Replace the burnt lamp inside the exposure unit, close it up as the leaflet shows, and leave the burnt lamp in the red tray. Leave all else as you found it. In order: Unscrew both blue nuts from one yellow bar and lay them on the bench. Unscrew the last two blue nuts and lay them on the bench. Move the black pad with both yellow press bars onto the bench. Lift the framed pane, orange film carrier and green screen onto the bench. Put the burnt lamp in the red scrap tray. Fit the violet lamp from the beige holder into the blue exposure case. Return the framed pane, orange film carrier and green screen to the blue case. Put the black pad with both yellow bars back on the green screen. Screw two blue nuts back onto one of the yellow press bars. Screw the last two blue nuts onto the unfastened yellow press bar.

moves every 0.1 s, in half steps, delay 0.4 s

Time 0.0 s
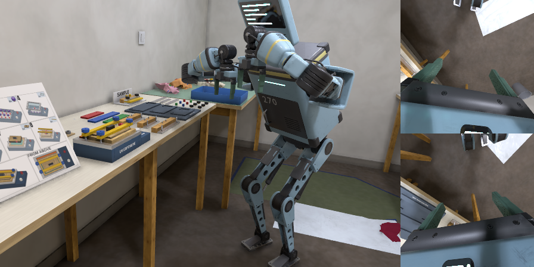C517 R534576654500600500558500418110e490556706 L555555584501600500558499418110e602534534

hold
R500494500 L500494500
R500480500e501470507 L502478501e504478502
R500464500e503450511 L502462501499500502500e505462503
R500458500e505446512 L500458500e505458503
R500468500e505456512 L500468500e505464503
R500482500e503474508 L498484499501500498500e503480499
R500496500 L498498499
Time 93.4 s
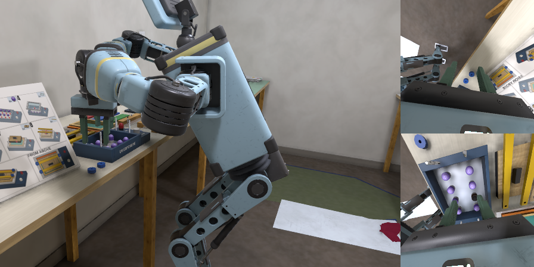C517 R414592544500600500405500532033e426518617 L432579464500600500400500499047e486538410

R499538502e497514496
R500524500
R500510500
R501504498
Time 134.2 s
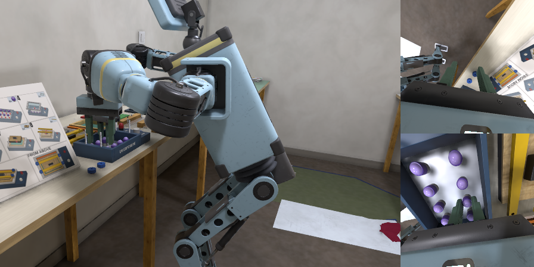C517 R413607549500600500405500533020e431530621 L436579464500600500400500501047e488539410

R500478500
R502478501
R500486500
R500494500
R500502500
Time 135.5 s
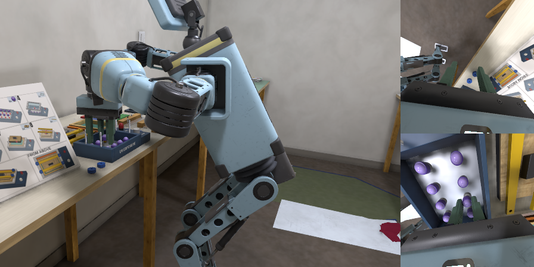C517 R413605549500600500406500533020e432528621 L436579465500600500400500501047e488539410

R500510500
R500510500
R501510498
hold
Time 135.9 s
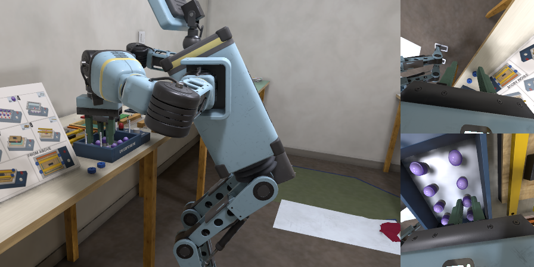C517 R413607549500600500406500533020e431530621 L436579465500600500400500501047e488539410

hold
hold
R500508500
R500504500
R501502498
R501500498
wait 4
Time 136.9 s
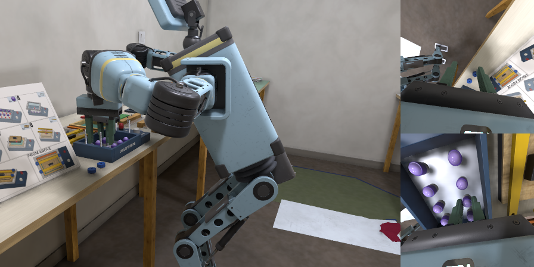C517 R413608549500600500406500533020e431530620 L436579465500600500400500501047e488539410

hold
R501500498500500500514 L500500500500500500486
R501500498500500500513
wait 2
R499490502
R499476502 L500498500
R500464500
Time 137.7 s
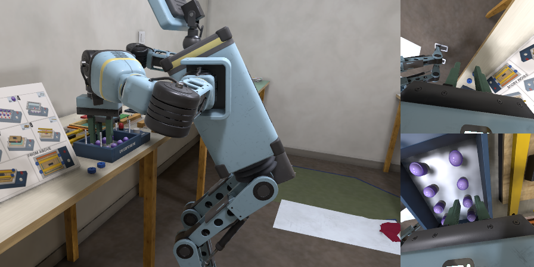C517 R413608549500600500405500533033e431530620 L436579464500600500400500501033e488539410

R500456500 L500498500
R499444502 L497498510500502500500
R499432502 L490500528500504500500
R488428514 L479500557500510500500
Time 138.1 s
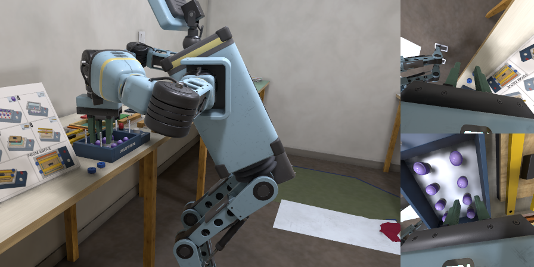C517 R413603549500600500406500533033e432527621 L436579465500600500400500501033e488539410

R470438536 L469500585500514500500
R455458556500500500503e510480541 L461502606500518500500
R446482569e509492548 L457502617500520500500
R442498576e507508547 L457502622500518500500e373500583
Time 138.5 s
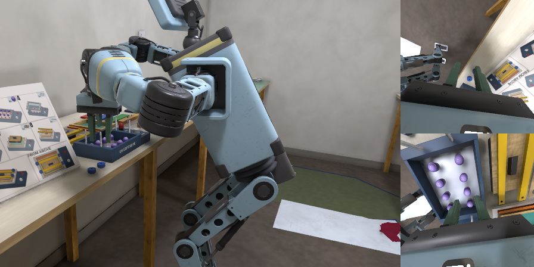C517 R412589551499600500405499533033e433520623 L433579471500600500400500505033e480539412

R441504575e506510544 L460502624500518500500
R441504575500500500504 L462500625500516500500
R441504575 L465502624502514501500
R441504575 L470504622502512501500
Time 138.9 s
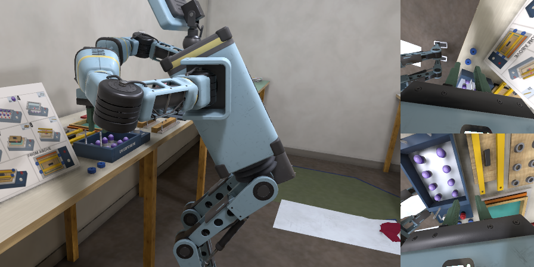C517 R401583565499600500405500533036e435519633 L424579496501600500402501519033e451541426

R441502575500500500500 L475504622502508501500
R441502575500500500503 L477504621502506501500
R441504575 L479504622e458492616
R441504575 L482504621e469490612
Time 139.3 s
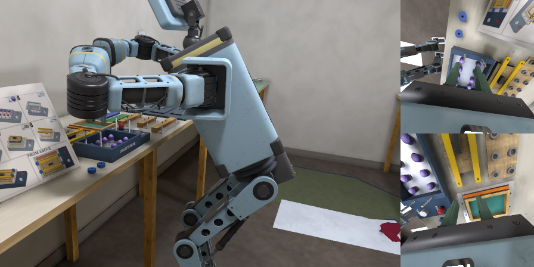C517 R388584582500600500405500533040e436522641 L417580524501600500405501530033e430541450

R442504573 L485506621e477494617
R444508568500500500503 L485506621e487496615
R453518559 L485506621e496494620
R467528542 L485506621e506492618
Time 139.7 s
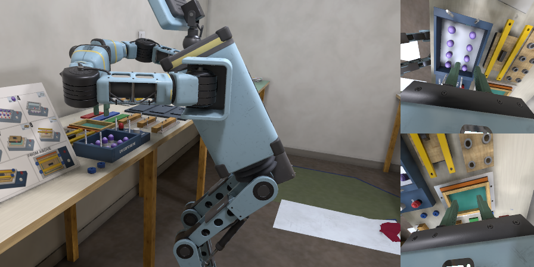C517 R375585599500600500405500533043e437525644 L412581551501600500406501533033e421540475

R484538519 L485506621
R495536506 L486514610502502501505
R499528502 L487536590
R500518500 L489552560502500501506
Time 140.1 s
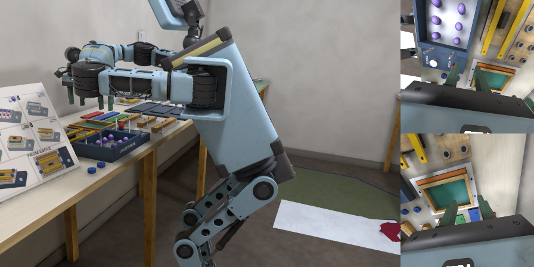C517 R365589612501600499405501533046e435530642 L409582578501600500405501533033e420539502

R499512497 L493558526
R499508497 L495550504
R501506498 L496536498
R500506500 L496522498500500500503
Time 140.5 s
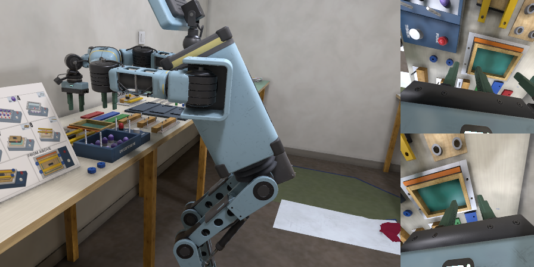C517 R364595613500600500406500533046e435533642 L407591599501600500406501533044e425541523

R500506500 L498512499
R500504500 L500506500
R500502500
hold
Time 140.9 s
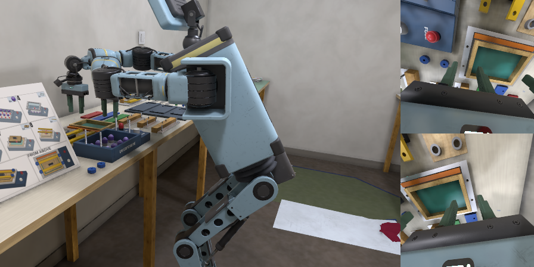C517 R364597612500600500406500533046e435534642 L407598599501600500406501533047e425546524

hold
R500524500 L498524499499498502500e500504500
R500548500 L499546497
R500558500500498500500 L499554497500498500500
R498552499 L498550499500496500500
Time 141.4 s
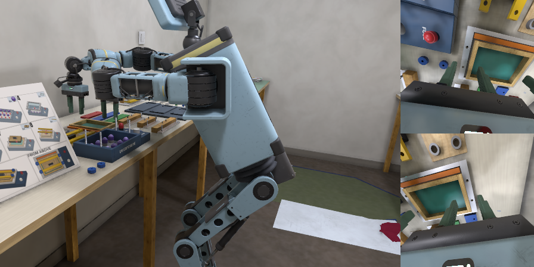C517 R364597612500600500406500533046e434534642 L407598599501600500406501533047e425546524

R500540500 L500540500
R500526500 L500526500
R500512500 L500512500
R500504500
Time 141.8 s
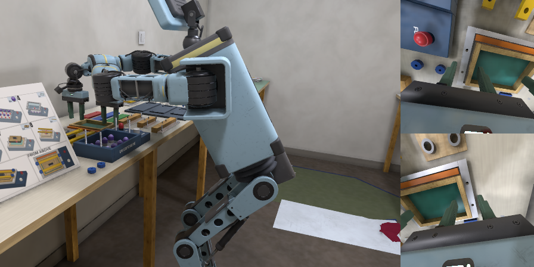C517 R364607612500600500405500532046e434540641 L407608598500600500405500532047e426551523

hold
R500504500500500500483 L500504500500500500483
hold
hold
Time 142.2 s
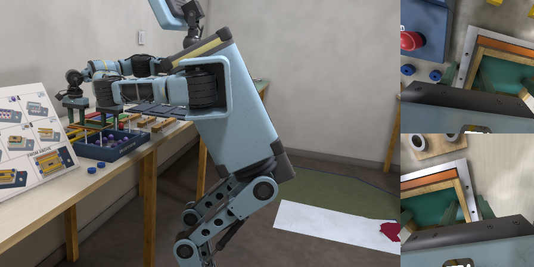C517 R364612612500600500405500532046e434542640 L407612598500600500405500531047e426553524

hold
hold
hold
R500496500500500500490 L500496500500500500490
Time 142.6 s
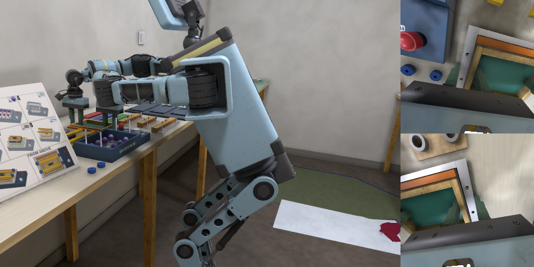C517 R364611612500600500405500532033e434542640 L407612598500600500405500531033e426553524

R500486500 L500486500
R500464500500500500490 L499464502500500500495
R502444501 L500444500
R503430499 L500430500
R501424498 L500422500e496454498
R501422498500502500500 L499420497500502500500e497454496
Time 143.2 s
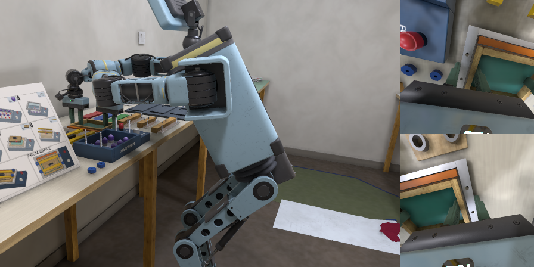C517 R364610613499600500405499532032e434540641 L407610598500600500405500531033e426552523

R506422497500506500500 L501422489502506501500e494456486
R518434487500516500500 L509432466502516501500
R531448480498528499500 L514446442500528500500
R541470474498534499500e513468523 L515468429500534500500
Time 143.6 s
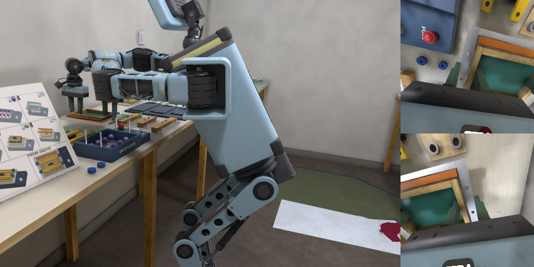C517 R364594612500600500405500531032e435532642 L407595598500600499405500531032e425543523

R544488471500536500500 L514488426502536501500
R547498470500536500500 L512498425502538501500
R548500469498536499500 L509498426500538500500
R551500468498538499500 L508498428500536500500
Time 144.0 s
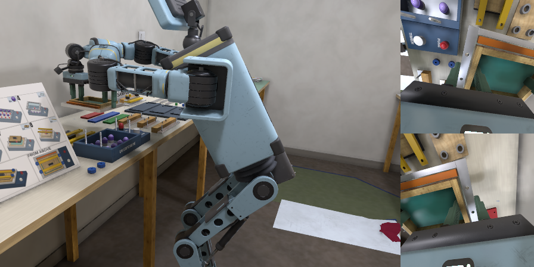C517 R368581609499600500411499546033e437524646 L409582589500600499411500546032e421538511

R552500464498536499500 L507498429500536500500e498500431
R553500462498536499500 L507498431500536500500e501498433
R554500461500536500500 L506498433500538500500e505502430
R554498461500536500500 L502498436500538500500
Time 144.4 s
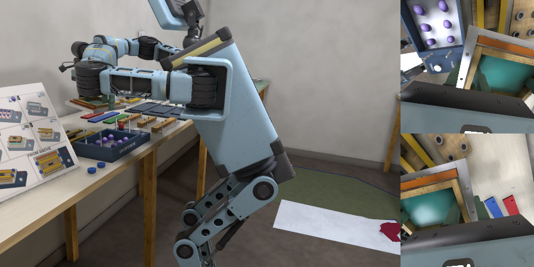C517 R379580603500600501428499569033e440521650 L412581572500600500428500569032e419540494

R555500459500536500500 L503498438500536500500
R557500455500536500500 L503498438501536498500
R558500454500536500500e505476491 L502498440501536498500
R557500451499536502500 L501500442500536500500
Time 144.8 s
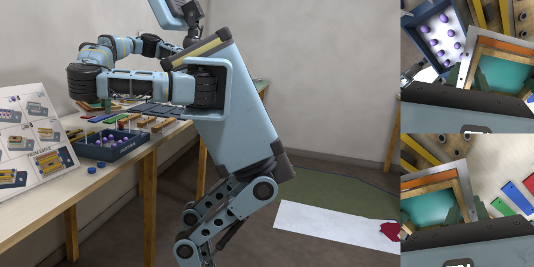C517 R392580594500600500454500589033e442517652 L413581555500600500454500589032e420540479

R555498450499536502500 L501500446500536500500
R556498448500536500500 L500498448500536500500
R557498446500536500500 L500498448500538500500
R557500442500536500500 L502498449500538500500
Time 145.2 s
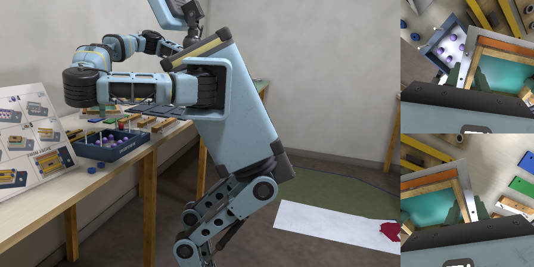C517 R403580586500600500478500597033e442513650 L414581543500600500477500597032e423542466

R556500441502536501500 L502500454500536500500
R552500444502534501500 L502500458501534498500e522496457
R547500448500532500500 L502500462501532498500
R530506464500520500500e499482463 L501506476500522500500
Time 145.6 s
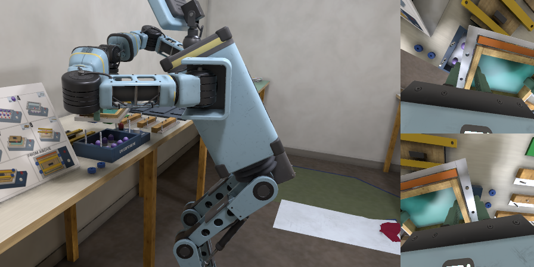C517 R415580575500600500506500600033e442509644 L414581531499600500506500600032e428543455

R514512482502508501500e499492477 L501512489500510500500
R504512493500504500500 L501512498
R501508498 L501508503
hold
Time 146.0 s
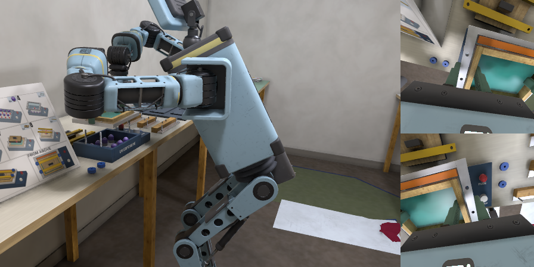C517 R426581563500600500531500595033e441504635 L414582521500600500531500595032e432543447

R498500499
hold
L501500503
hold
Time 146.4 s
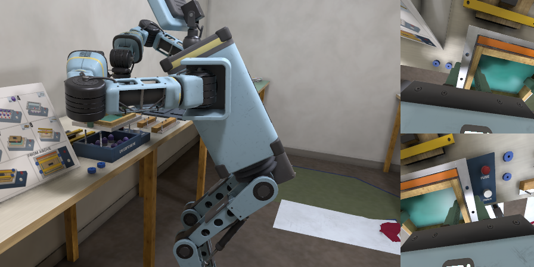C517 R428583562500600500533500594033e441505634 L414584520500600500533500594032e432544447

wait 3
L501500503
R497502501502498501500 L501502503
R496506500 L501506503500498500500
R496508500 L501508503
R497508501 L501510503
R498508499 L501510503
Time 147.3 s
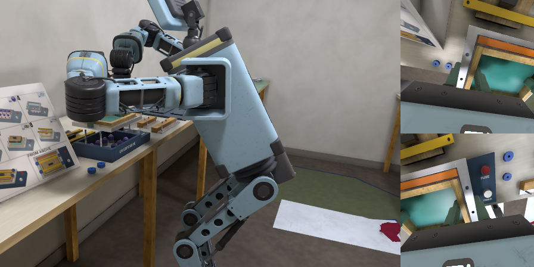C517 R427583562500600500533500594033e441505634 L414584520499600500533500594032e432544447

R498508499 L501508503
R498508499 L501508503
R500506500 L501508503
R498504499
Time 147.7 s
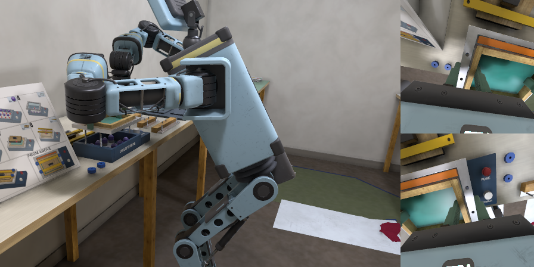C517 R427585562500600500533500595033e440506634 L414587521499600500533500595032e432545447

L502500501
hold
hold
hold
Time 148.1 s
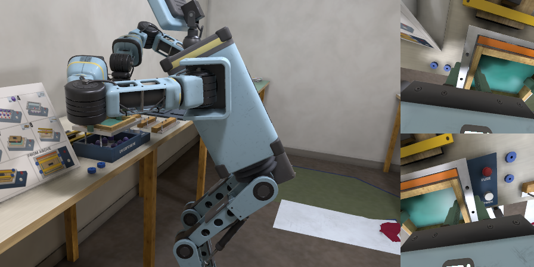C517 R427587562500600500533500594033e440507634 L414588521499600500533500594032e433546446

R498512499 L501514503
R498528499 L501528503
R498536499 L502536501
R498534499 L501536503
R500528500 L501528503
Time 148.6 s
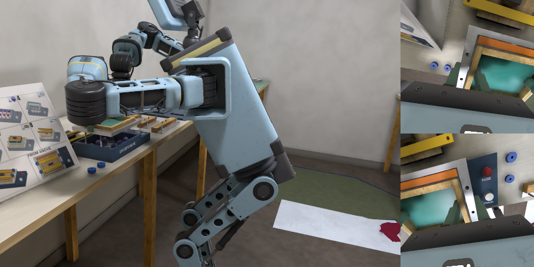C517 R427588562500600500533500595033e439508634 L414589521499600500533500595032e433547446

R498520499 L502520501
R498512499 L501512503
R498508499 L501510503
hold
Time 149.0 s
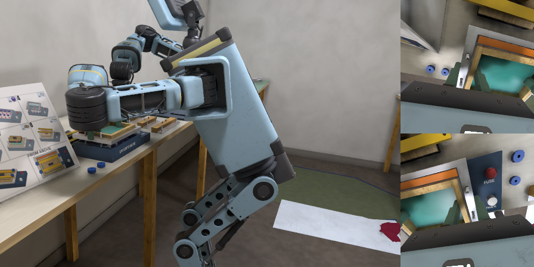C517 R427596562500600500533500595033e437511632 L414597521499600500533500595032e433550446

hold
hold
hold
hold
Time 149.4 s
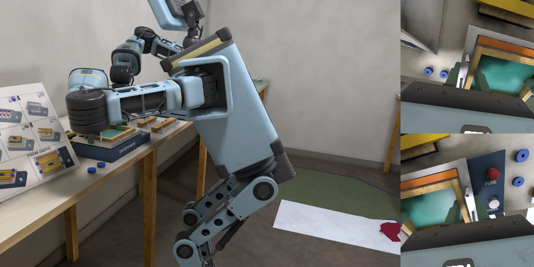C517 R427598562500600500533500595033e437513632 L414599521499600500533500595032e433552446

hold
R498498499500500500514 L502500501498498499514
hold
L500500500500500500506
R500500500
R500490500 L500490500
R500468500 L502472501
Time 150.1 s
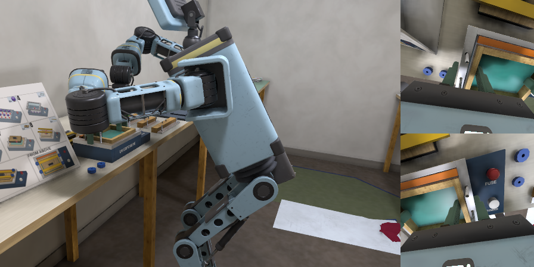C517 R427598562500600500533500594046e437513632 L414599521500600500532500595046e433552446

R500450500 L502456501
R500442500 L500446500
R500442500500486500500e514470507 L500446500499492497500e495468502
R498446499500462500500 L500450500501478498500
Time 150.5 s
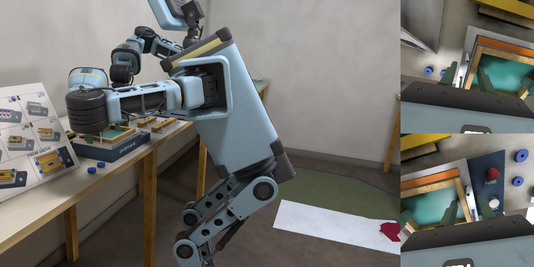C517 R427595562500600500533500595047e438511632 L414596521500600500532500595047e433550446

R488460496500438500500 L500458496500458500500
R471480491500418500500 L500470491500434500500
R455494488501408498503 L499482484500420500500
R448502487501406498500 L499492479501416498500e512492481
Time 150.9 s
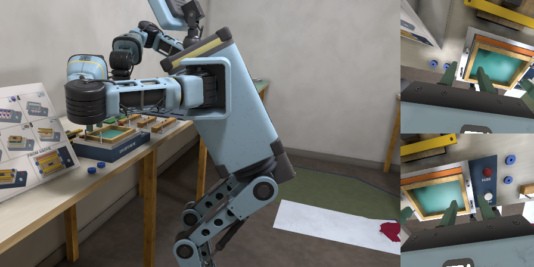C517 R427582562500600500519500598047e440505634 L414584521500600500525500597047e432544447

R448504487500404500500 L500496475501414498500e514488482
R449504485498404499500 L500498475500414500500
R447502484498404499500 L500498475500414500500
R447504484500404500500e491522475 L498500474501414498500
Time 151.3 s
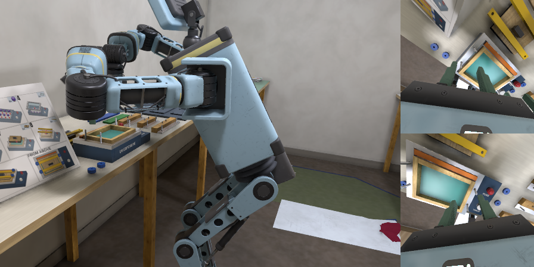C517 R418579560500600500455500589050e437512633 L414580518500600500469500595047e434542445

R447502486499404502500 L498500474501414498500
R449502485500406500500 L500498475500414500500
R448502487500406500503 L500498478500414500500e515490483
R447504484500404500500 L500498478500414500500
